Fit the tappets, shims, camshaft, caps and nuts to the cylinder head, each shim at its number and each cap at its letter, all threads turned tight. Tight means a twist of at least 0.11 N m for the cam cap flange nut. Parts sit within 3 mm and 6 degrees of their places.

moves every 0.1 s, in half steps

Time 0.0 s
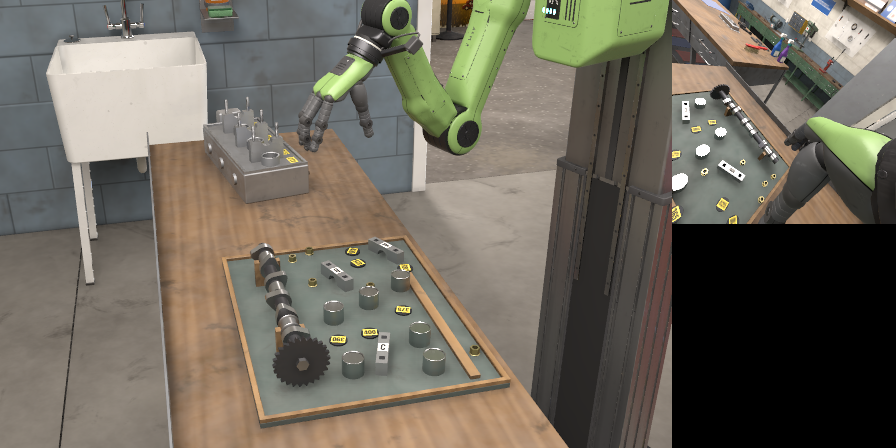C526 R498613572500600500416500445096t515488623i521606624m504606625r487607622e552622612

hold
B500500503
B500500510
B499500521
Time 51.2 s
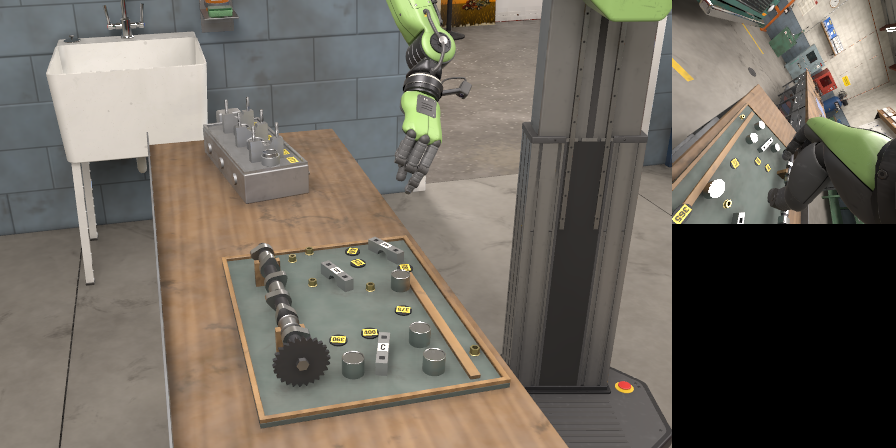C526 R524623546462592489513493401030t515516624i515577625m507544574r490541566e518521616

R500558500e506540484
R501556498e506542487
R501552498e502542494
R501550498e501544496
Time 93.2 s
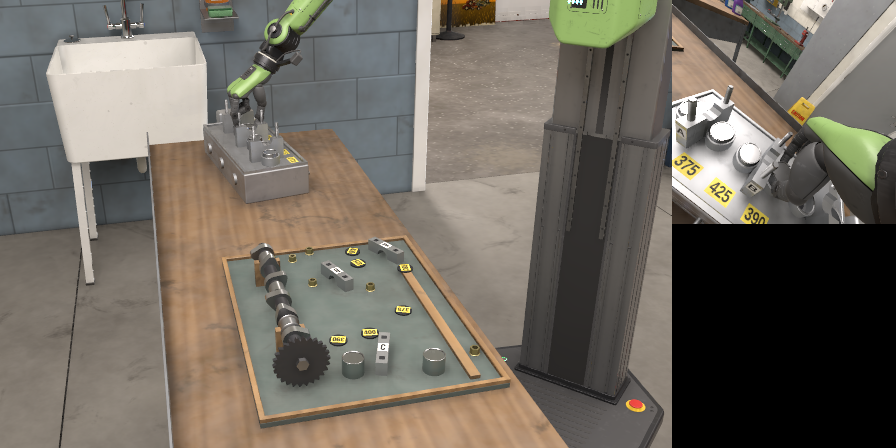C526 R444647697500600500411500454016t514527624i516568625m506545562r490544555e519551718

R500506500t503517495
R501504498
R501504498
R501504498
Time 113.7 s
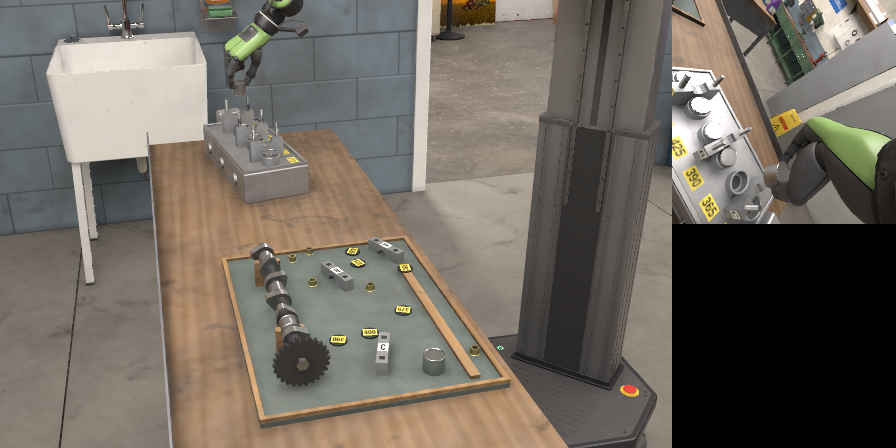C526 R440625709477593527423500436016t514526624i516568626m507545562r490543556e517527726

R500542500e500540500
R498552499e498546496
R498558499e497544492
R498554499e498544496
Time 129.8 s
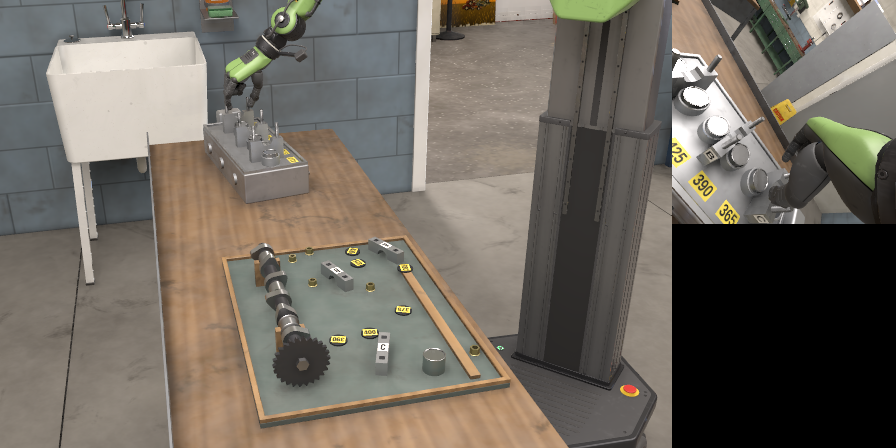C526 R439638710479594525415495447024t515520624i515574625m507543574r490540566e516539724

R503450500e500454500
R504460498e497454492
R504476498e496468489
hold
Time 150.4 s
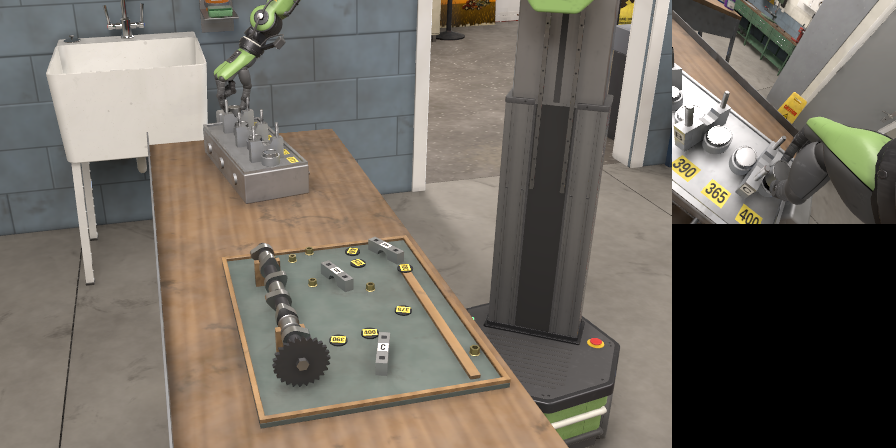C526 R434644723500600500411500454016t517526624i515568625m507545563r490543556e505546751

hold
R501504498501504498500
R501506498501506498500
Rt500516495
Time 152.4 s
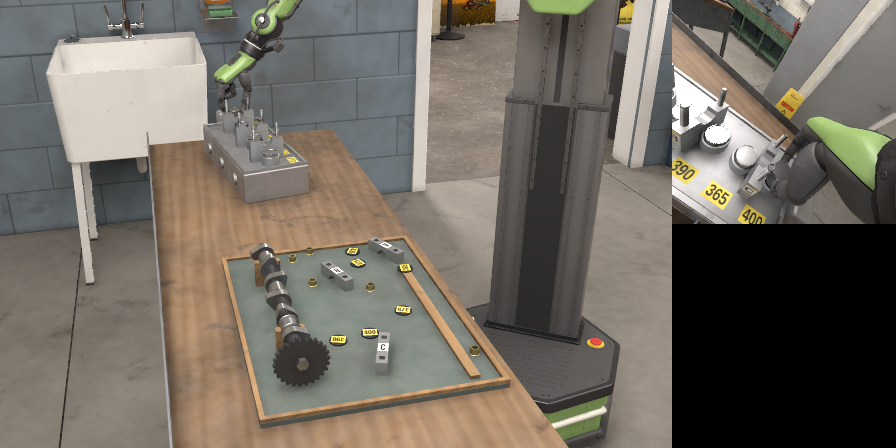C526 R434646723501600501409501458016t516526624i515568625m507545563r490543556e505546749

R500508500
R502510501
R500512503
R500510500
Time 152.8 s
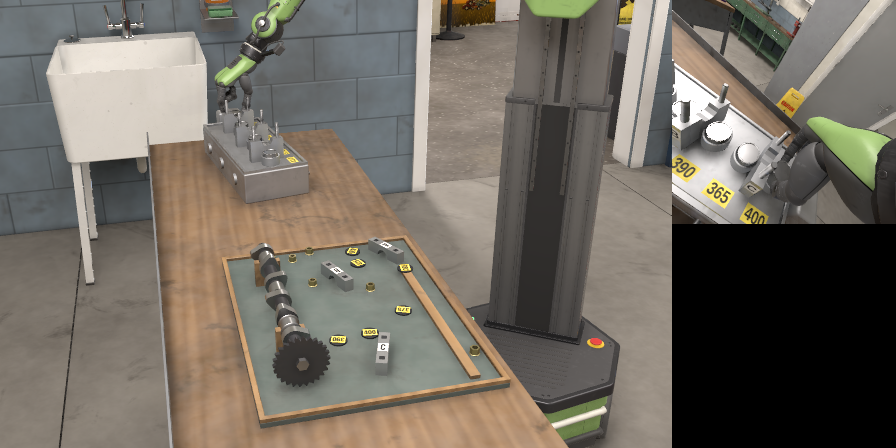C526 R434648724501600501409501458016t516526624i515568625m507545563r490543556e505548749

R500506500
R500504500
R500504500
R500504500
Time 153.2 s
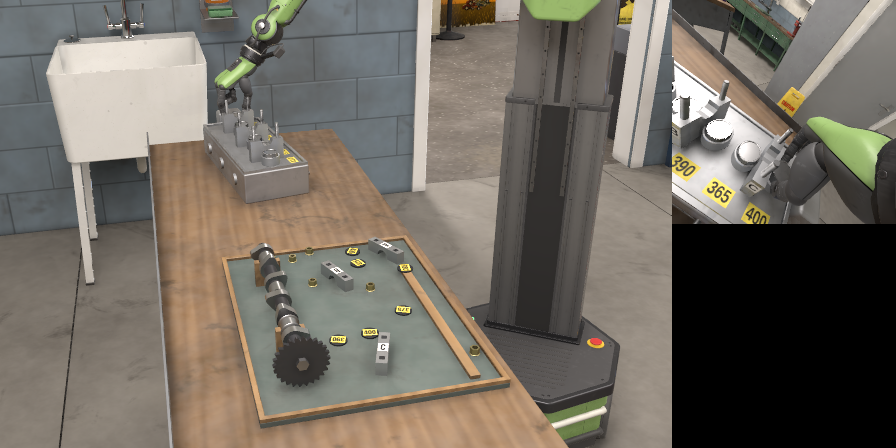C526 R434649723501600501409501458016t516526624i515568625m507545563r490543556e505550749

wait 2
Ri502485496
Rt501508498i501493498
Rt500499500i500501500
Rt500498500i500502500
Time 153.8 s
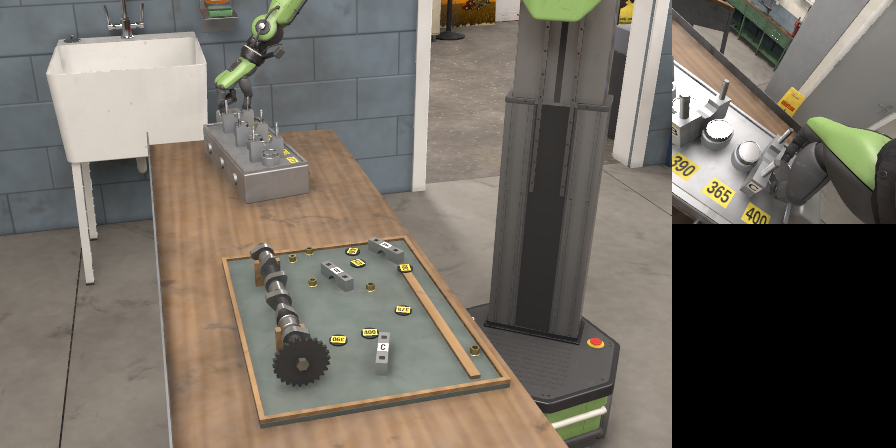C526 R434649724501600501409501458017t516525624i516569625m507545563r490543556e505550749

Rt500497500i500503500
Rt500497500i500503500
hold
hold
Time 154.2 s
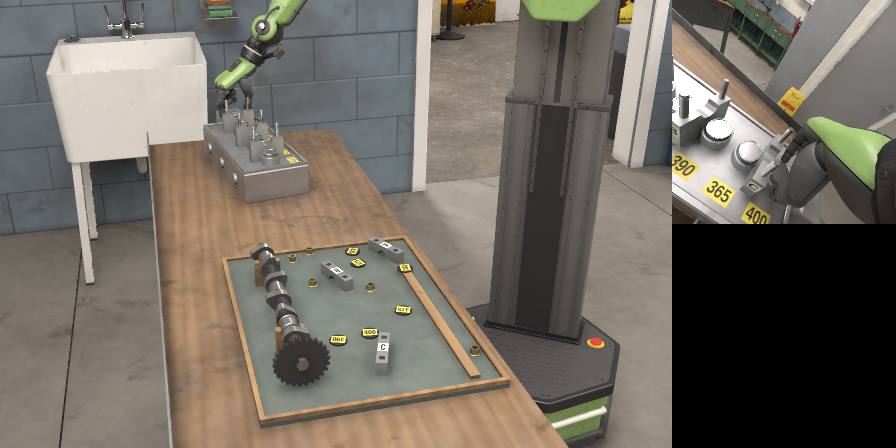C526 R433649724501600501409501458022t516522624i515572625m507545563r490543556e505550749

Rt500499500m500499502r500499502
Ri500501500m500498506r500498506
Rm500498507r500497507
Rt500499500m500499507r500498507
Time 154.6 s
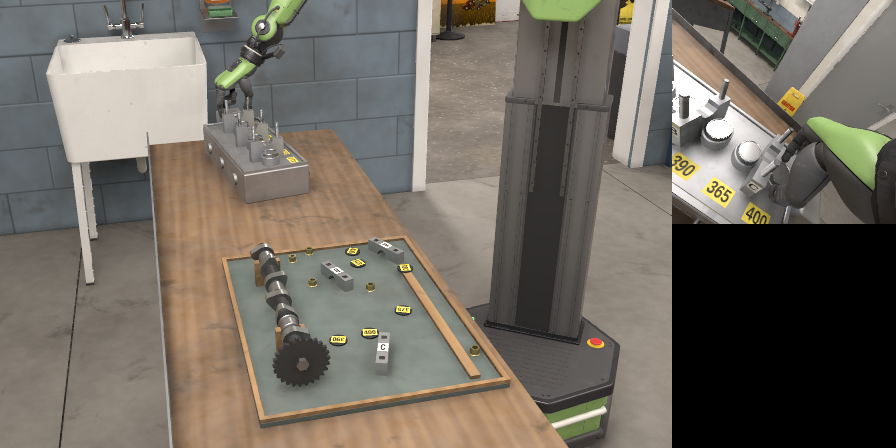C526 R433649724501600501409501458022t516521624i515573625m507543569r490541562e505550749

Rt499499500m499500505
Rm499500504r500500503
R500496500
R500482500e500482503
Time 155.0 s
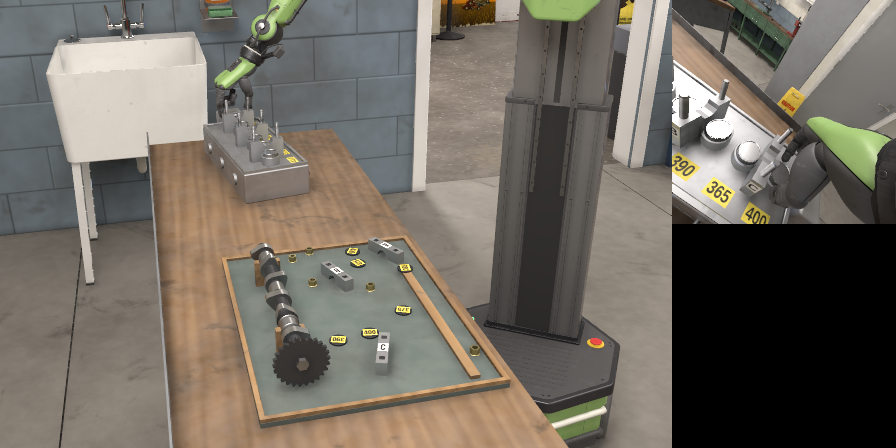C526 R433649724501600501409501458023t515520624i516573625m506543574r490540566e505550749

R501464498e500466503
R503450500e500456503
R504442501e500454503
R504444501e500454503
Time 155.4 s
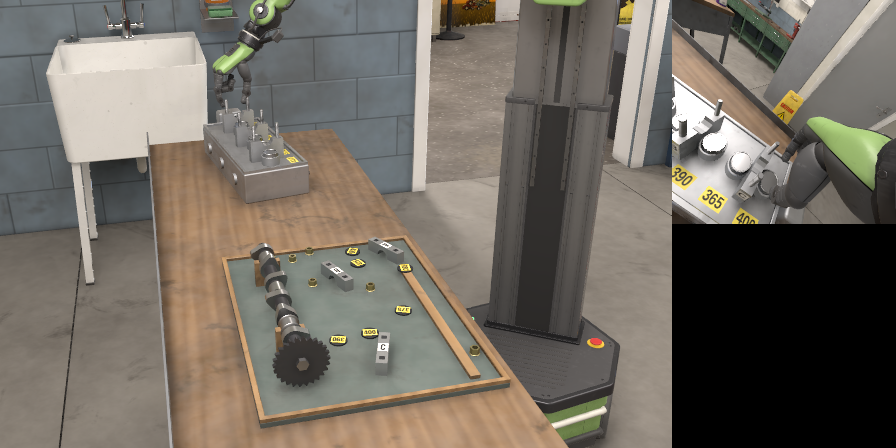C526 R433638723501600500409501457023t515520624i516573625m506543574r490540566e505541749

R504450501e502456501
R504454501e500456500
R506462500e498456499
R504478498e498472499
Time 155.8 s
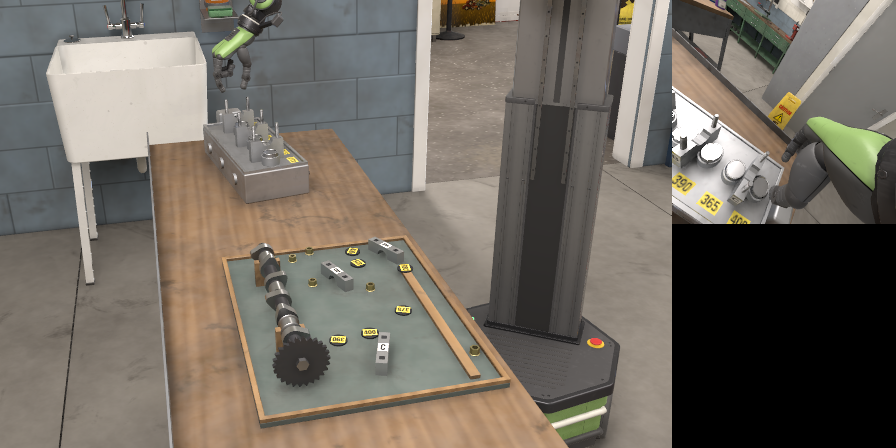C526 R434630724501600501409501458023t515520624i516573625m506543574r490540566e505532749

Re500492500
hold
R497500500
hold
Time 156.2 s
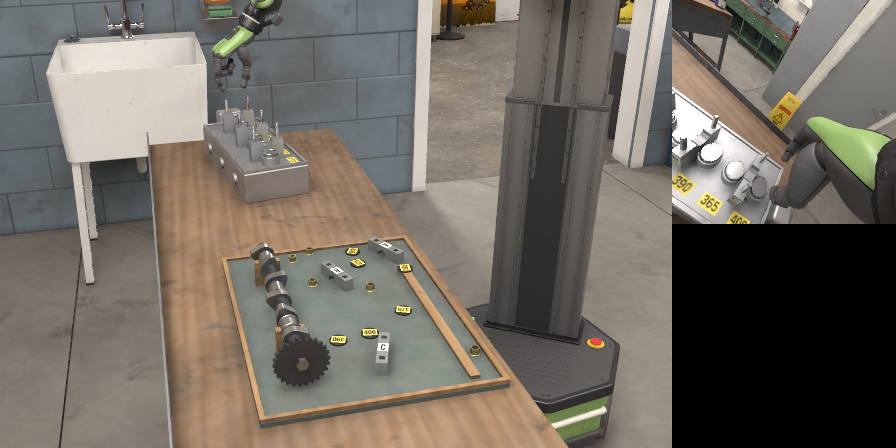C526 R433630724501600501409501458023t515520624i516573625m506543574r490540566e505531749

hold
B503500505
B512500516
B523501530
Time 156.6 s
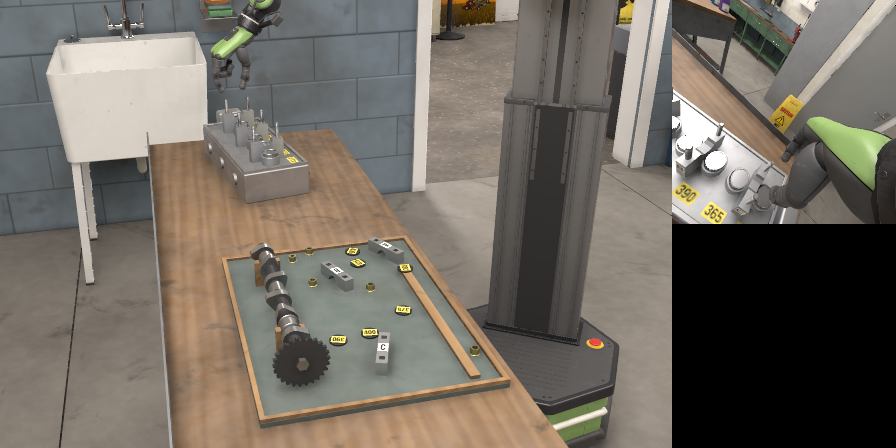C526 R433629716501600500411501455023t515520624i516573625m506543574r490540566e504531745

R498500487502500501500 B533501543
B542502554
R502500489 B549503564
B554503571
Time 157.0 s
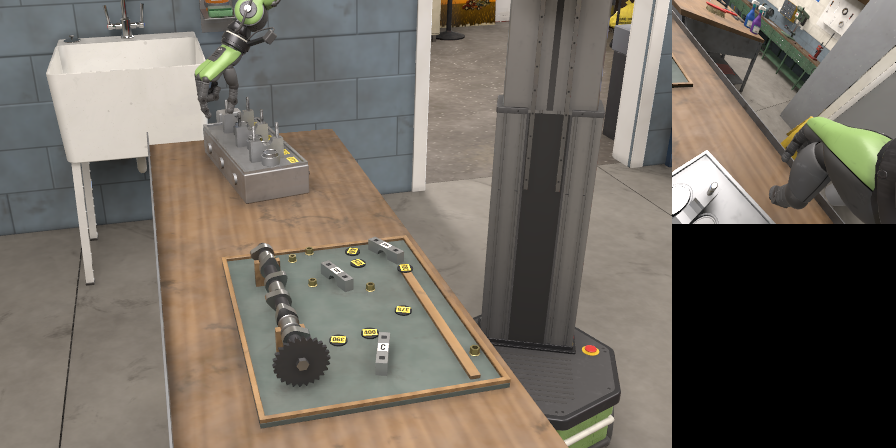C526 R432630662500600501420501441023t515520624i516573625m506543574r490540566e498530708

B556504573
B557504575
R503498497 B555504573
B551503566
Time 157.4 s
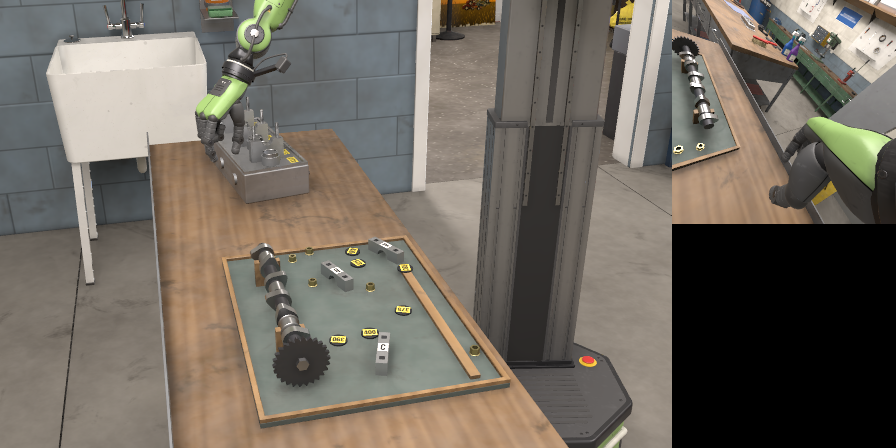C526 R445630597500600501434501425023t515520624i516573625m506543574r490540566e499530656

B544503558
R501496508 B537502549
B527501536
B517501521
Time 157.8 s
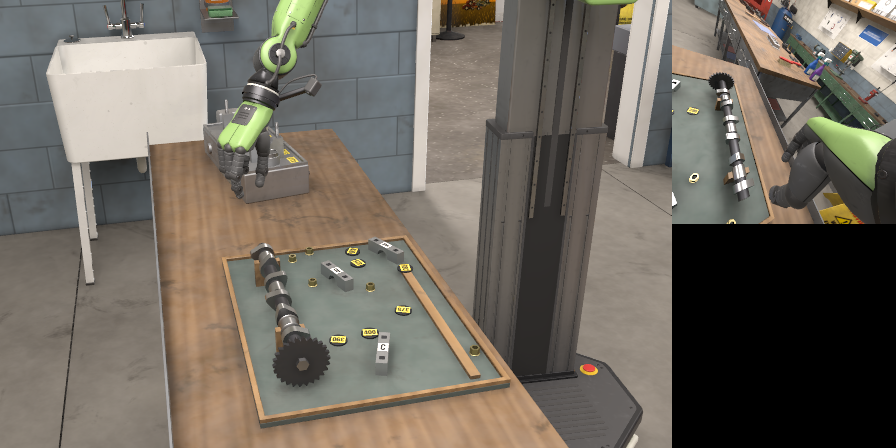C526 R460630560499600502445501417023t515520624i516573625m506543574r490540566e506530621

R497498510 B507501509
hold
R498498509
R500498503
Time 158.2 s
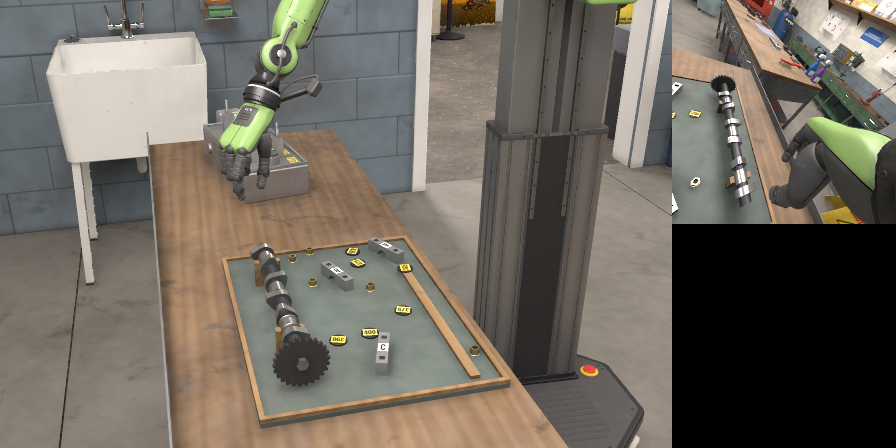C526 R460630560500600501445501416023t515520624i516573625m506543574r490540566e507530618

hold
hold
hold
hold
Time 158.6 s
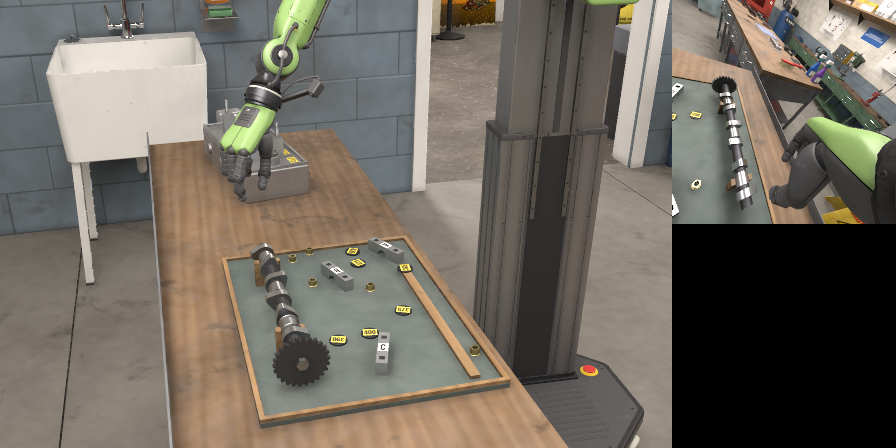C526 R460630558500600501445501416023t515520624i516573625m506543574r490540566e507530618

hold
hold
B500500500
Rt500498501i499502501
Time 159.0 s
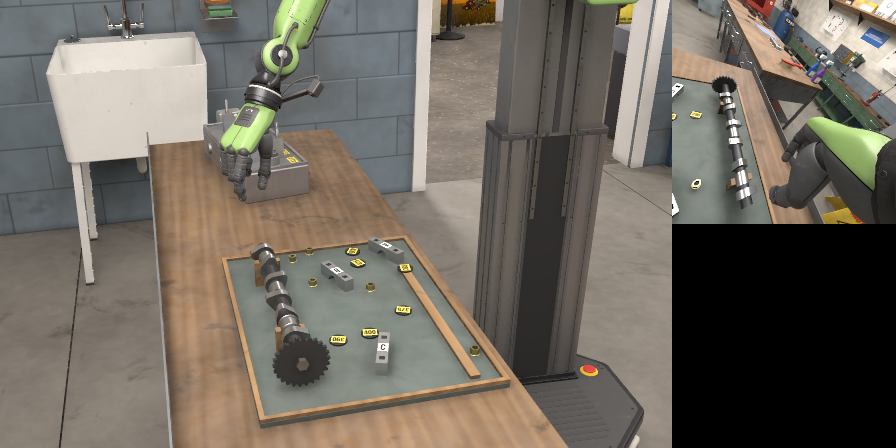C526 R460630559500600501445501416023t515520624i516573625m506543574r490540566e507530618

Rt500491502i499511502
Rt500480501i499522501
Rt500475499i500524499
Rt501476497i501521497
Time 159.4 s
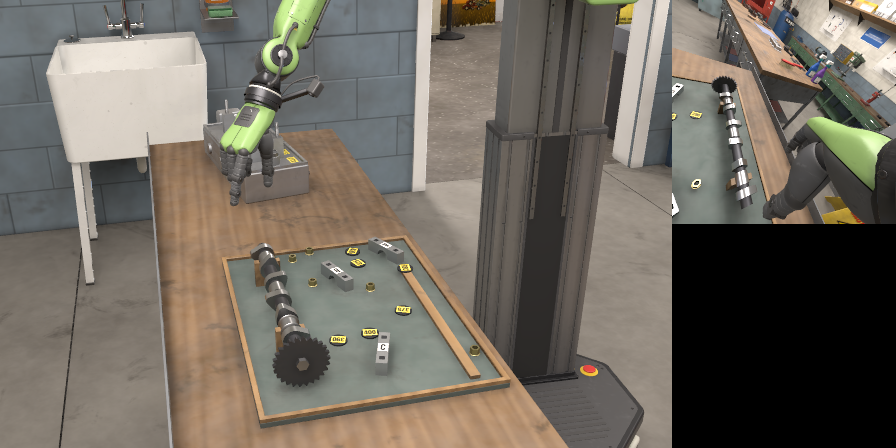C526 R460630559500600501445501416057t515499625i515597626m506543574r490540566e507530618

hold
Rt500493498
hold
hold
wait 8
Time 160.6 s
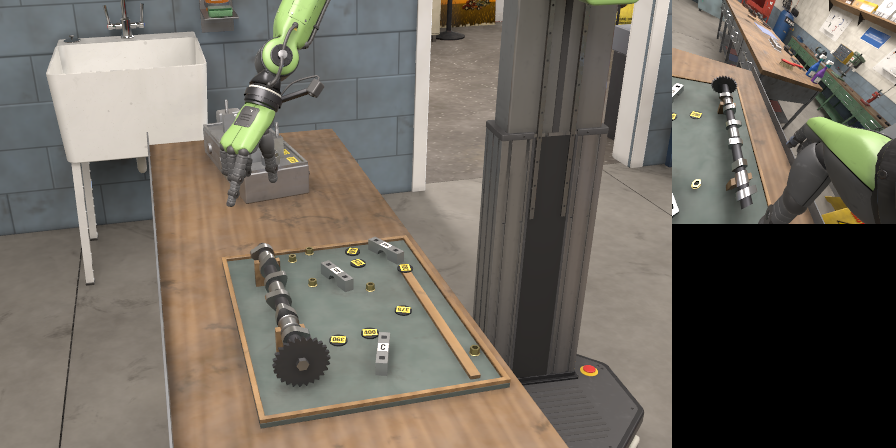C526 R460630559500600501445501416071t515488623i515604624m506543574r490540566e507530618

R525526511499506502500t500510502i499496501
R553548522497512503500t500516501i499488501
R569556530496514505500t500517497i500488501
R572546533496514505500t500513492i500491499
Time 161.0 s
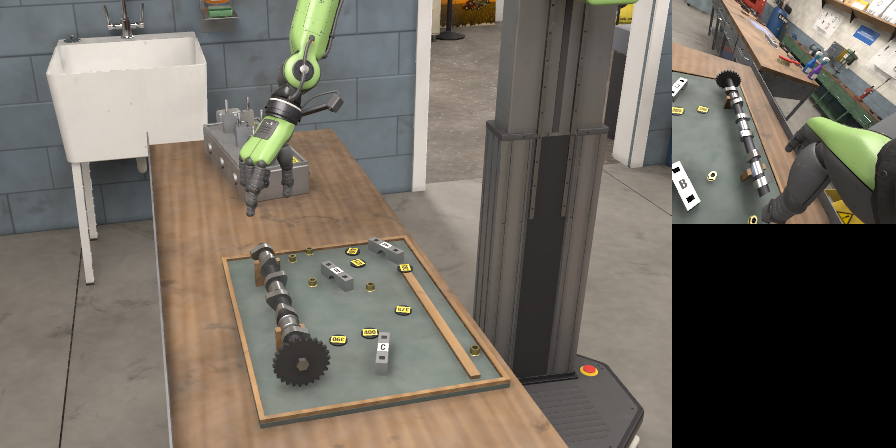C526 R467636561498600500441499419055t515499624i515595626m506543574r490540566e506531620

R575540535496514505500t501513484i500491490
R578532538497514503500t501509486i500489484
R578524541496514502500t501510490i501489484
R578514541496512502500t500504496i502491490
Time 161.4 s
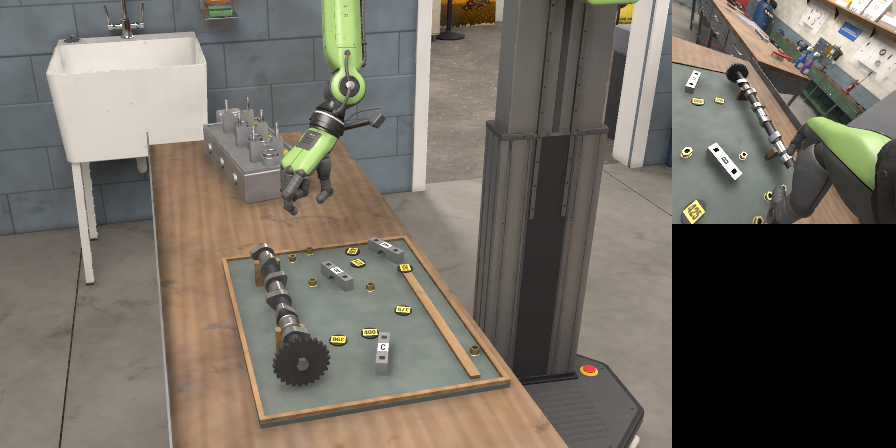C526 R485645570495600497432494427030t516516608i515579611m506543574r490540566e505533624

R580506542497512503500t500503498i501497496
R577500542497512503500t500502499i500497499
R564496536497512503500e498510514
R546494526497508503500t500505499i500495499m500500498r500500498
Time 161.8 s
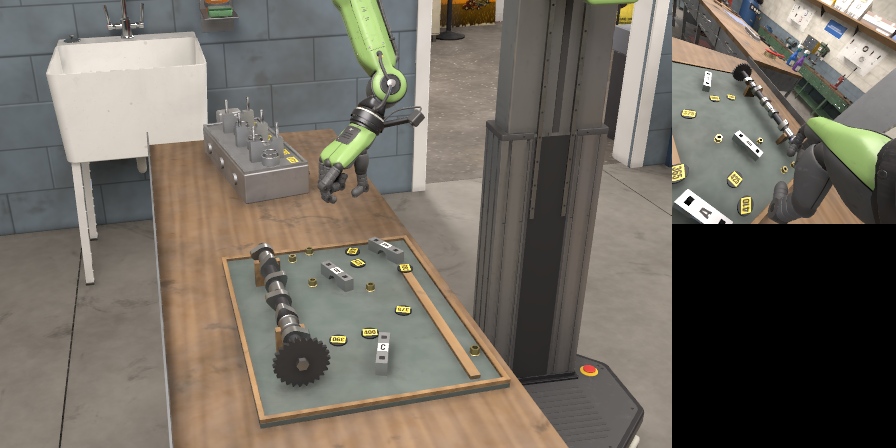C526 R500645579492600495426491434024t516520606i516575607m506543574r490540566e504536630

R524496512t500501500i500498500m500501500r500499500
Rt501503500i501496499m500500499r500500499
Rt501498501i500501501m500500502r500500501
R500500500t500498501
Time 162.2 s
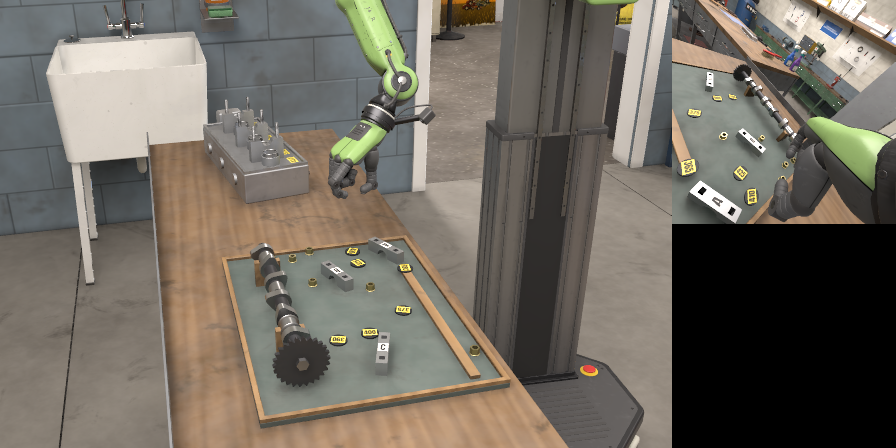C526 R503644580491599495425490435020t517522606i517571607m506543573r490540565e504537632

Rr500500501
R502500501e502492483
R499508502i500501500e503500484
R499524502e503516484
